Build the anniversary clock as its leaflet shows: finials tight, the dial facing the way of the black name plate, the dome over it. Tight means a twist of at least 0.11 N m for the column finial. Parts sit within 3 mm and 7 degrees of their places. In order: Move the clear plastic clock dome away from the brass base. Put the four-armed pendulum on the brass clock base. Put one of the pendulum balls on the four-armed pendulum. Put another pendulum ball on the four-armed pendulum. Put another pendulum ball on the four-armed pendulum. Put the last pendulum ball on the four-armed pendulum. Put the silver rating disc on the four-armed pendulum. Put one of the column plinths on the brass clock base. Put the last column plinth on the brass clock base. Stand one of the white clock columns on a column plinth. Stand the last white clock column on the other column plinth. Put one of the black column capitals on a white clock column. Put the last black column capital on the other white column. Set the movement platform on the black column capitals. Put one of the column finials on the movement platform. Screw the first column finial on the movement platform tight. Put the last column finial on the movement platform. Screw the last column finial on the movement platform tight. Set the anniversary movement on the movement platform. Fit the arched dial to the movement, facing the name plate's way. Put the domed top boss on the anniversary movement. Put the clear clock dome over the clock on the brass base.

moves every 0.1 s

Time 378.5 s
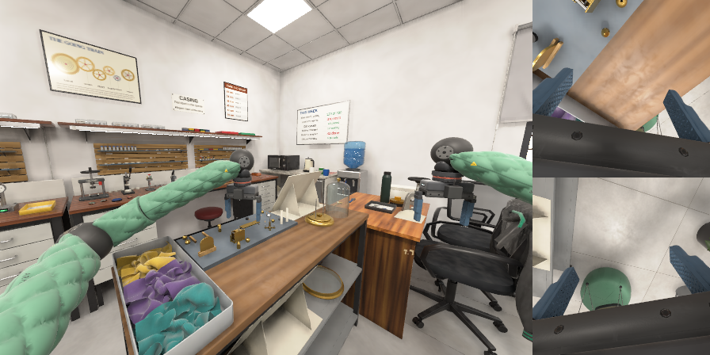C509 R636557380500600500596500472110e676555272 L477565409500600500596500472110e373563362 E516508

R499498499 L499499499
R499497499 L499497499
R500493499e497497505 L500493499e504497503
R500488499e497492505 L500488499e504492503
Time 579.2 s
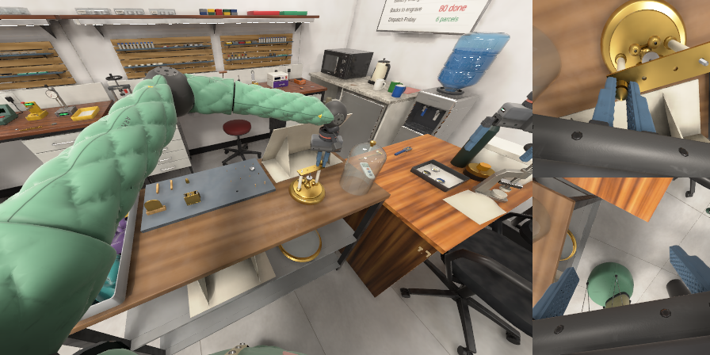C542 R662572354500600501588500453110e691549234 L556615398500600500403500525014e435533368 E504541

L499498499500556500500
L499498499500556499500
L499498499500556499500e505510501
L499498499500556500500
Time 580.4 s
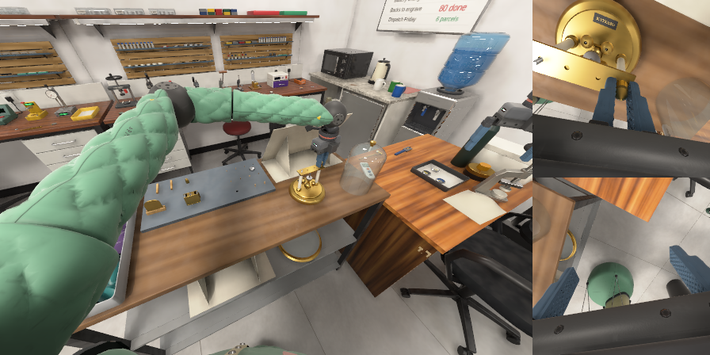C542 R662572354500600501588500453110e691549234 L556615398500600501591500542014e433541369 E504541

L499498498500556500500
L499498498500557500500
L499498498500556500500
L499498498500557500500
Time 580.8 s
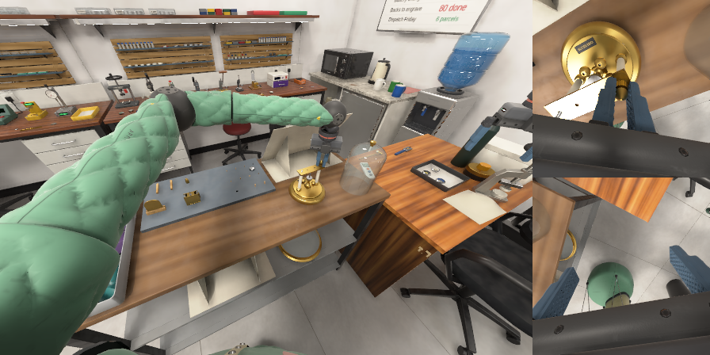C542 R662572354500600501588500453110e691549234 L556615398500600500593500463014e432544369 E504541

L499498498500555500500e510507501
L499498498500548501500
L499498498500539501514
L499498498500525500510
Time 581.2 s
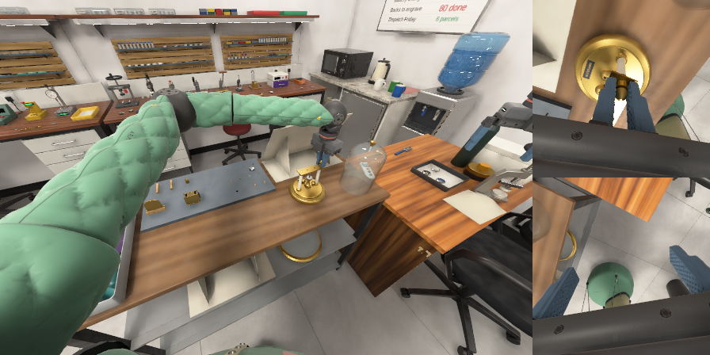C542 R662572354500600501588500453110e691549234 L556614398500600500552500414019e433545369 E504541

L499498498500514500500
hold
hold
hold
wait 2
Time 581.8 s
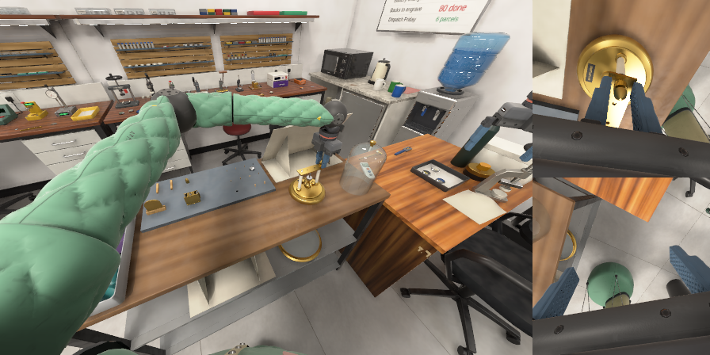C542 R662572354500600501588500453110e691549235 L556615398500600500545500411024e433545370 E504541

L498498499500485500500
L498498499500469500500
L499498499500456500500
L499499499500448500500e508499500
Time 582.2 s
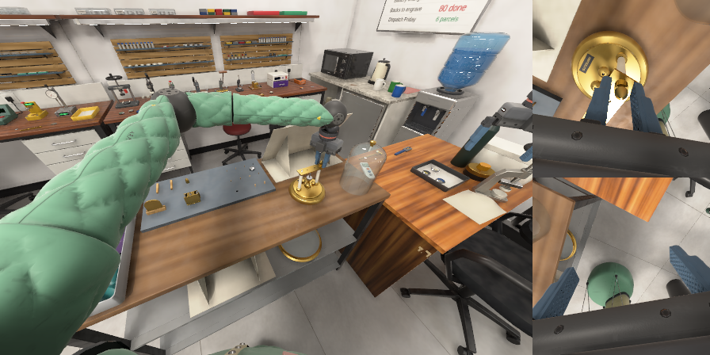C541 R662572354500600501588500453110e691549235 L556614398500600500575500434024e433545370 E504541

L499499499500444499500
L499498499500443499500
L499498499500444500500
L499498499500443500500
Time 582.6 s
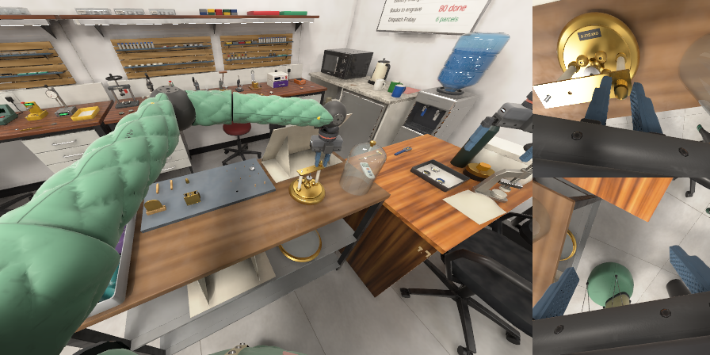C541 R662572354500600501588500453110e691549235 L556615398500600500599500510024e433543369 E504541

L499498499500444500500e509497500
L498498499500444500500
L499497499500445500500
L499499498500443500500
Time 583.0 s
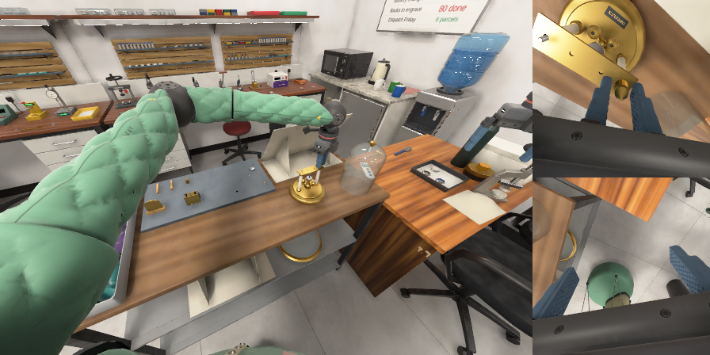C541 R662572354500600501588500453110e691549235 L556615398500600500562500579024e433541369 E504541

L499498499500442500500
L499499499500444500500
L499498499500444500500e510497500
L499498498501443500500
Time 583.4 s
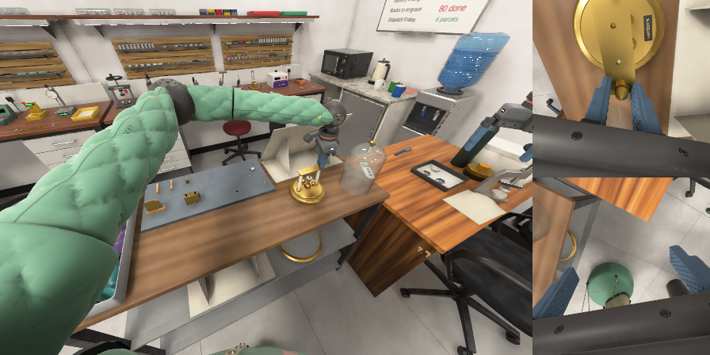C542 R662572354500600501588500453110e691549234 L556615398500600499484500599024e434539369 E504541

L499498499501443500500
L499499499500443500500
L498498499500444500500e510498500
L498498499500444500500
